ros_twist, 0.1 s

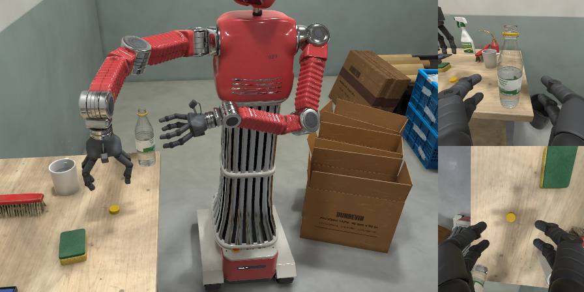R 631 -529 121, 0 0 -100, 20 -98 0, 82, tips 18 -49 146, 18 49 147, -18 49 147, -18 -49 147. L 367 -374 118, 5 -97 -23, -100 -5 0, 102, tips 18 59 146, 18 -59 147, -18 -59 147, -18 59 147. Camera 1549 -323 790, -84 10 -53, 11 99 1

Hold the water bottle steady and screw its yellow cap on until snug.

right_twist: {linear: {x: 0.000, y: 0.000, z: 0.000}, angular: {x: 0.00, y: 0.00, z: 0.00}}
right_gripper: {position: 0.082}
right_thumb: {thumb_x: 0.000, thumb_y: 0.000, thumb_z: 0.000}
right_index: {index_x: 0.000, index_y: 0.000, index_z: 0.000}
right_middle: {middle_x: 0.000, middle_y: 0.000, middle_z: 0.000}
right_ring: {ring_x: 0.000, ring_y: 0.000, ring_z: 0.000}
left_twist: {linear: {x: 0.000, y: 0.000, z: 0.000}, angular: {x: 0.00, y: 0.00, z: 0.00}}
left_gripper: {position: 0.102}
left_thumb: {thumb_x: 0.000, thumb_y: 0.000, thumb_z: 0.000}
left_index: {index_x: 0.000, index_y: 0.000, index_z: 0.000}
left_middle: {middle_x: 0.000, middle_y: 0.000, middle_z: 0.000}
left_ring: {ring_x: 0.000, ring_y: 0.000, ring_z: 0.000}
